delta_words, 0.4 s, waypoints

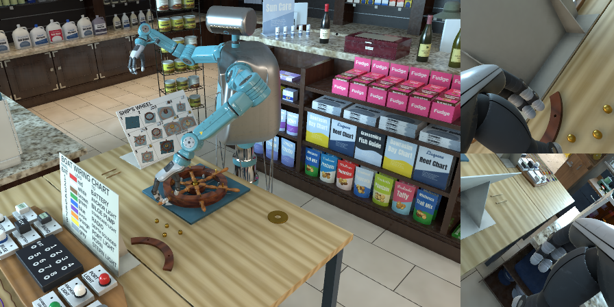R -522 637 2218, 1 100 0, -51 1 -86, 45, tips 15 17 125, 21 77 125, 4 77 125. L -251 828 1261, 0 100 0, 90 0 43, 46, tips 15 -16 124, 21 -77 126, 4 -77 126. Base. Camera 991, -1 47 88, 100 3 0

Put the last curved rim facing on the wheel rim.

R right 0 tipaway 0t500500500 L left 23 down 62 near 94 ccw 19 close 1t500500500i500500500 B500500500
